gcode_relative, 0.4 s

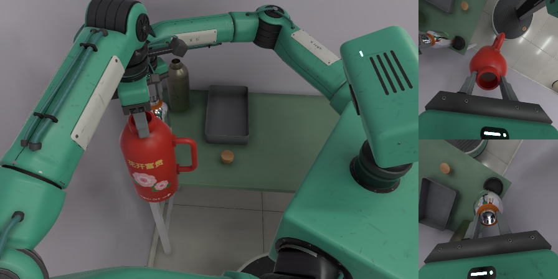R 675 -88 289, 0 0 -100, 36 93 0, 37. L 473 129 500, 0 0 -100, -75 66 0, 53. Base. Camera 113 408 957, 37 -53 -77, -82 -57 -1

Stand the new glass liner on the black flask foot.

T1 G91 G1 X-13.2 Y37.5 Z-2.1 A0.0 B0.0 C0.0 S27.9
T2 G91 G1 X-0.3 Y0.6 Z0.1 A0.0 B0.0 C0.0 S40.4
